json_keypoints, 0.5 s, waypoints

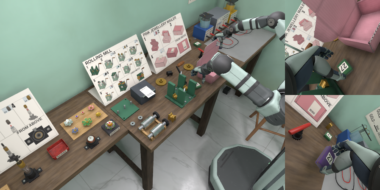R 666 -380 87, 1 0 -100, 96 -27 1, 66, tips 13 1 105, 18 80 105, 3 79 105, -10 76 102. L 552 22 75, 0 0 -100, -95 33 0, 72, tips 13 3 104, 18 -82 105, 3 -82 105, -10 -82 102. Base. Camera 81 990 996, 50 -48 -72, -71 -70 -2
{"right": {"points": [665.2, -379.9, 207.1, 624.8, -368.4, 86.7, 707.6, -392.0, 87.4], "thumb": [12.6, 0.6, 104.9], "index": [18.1, 79.7, 105.2], "middle": [3.2, 79.0, 105.3], "ring": [-10.4, 75.5, 102.3]}, "left": {"points": [552.4, 22.7, 194.9, 509.0, 37.3, 74.8, 595.9, 7.3, 75.0], "thumb": [12.7, 2.7, 104.5], "index": [17.7, -81.7, 105.0], "middle": [3.5, -81.9, 105.2], "ring": [-10.4, -82.5, 102.1]}, "base": [0.0, 0.0, 0.000]}

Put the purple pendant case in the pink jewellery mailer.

{"right": {"points": [571.9, -323.8, 232.9, 537.3, -317.8, 112.8, 606.6, -329.8, 112.9], "thumb": [13.2, 20.5, 104.7], "index": [16.9, 65.5, 106.3], "middle": [3.3, 74.3, 105.3], "ring": [-10.4, 74.9, 102.2]}, "left": {"points": [552.5, 22.7, 194.9, 509.3, 37.2, 74.8, 595.9, 7.4, 75.0], "thumb": [12.8, 2.7, 104.5], "index": [17.6, -81.1, 104.9], "middle": [3.4, -82.1, 105.2], "ring": [-10.5, -82.3, 102.2]}, "base": [0.2, -0.1, 0.000]}
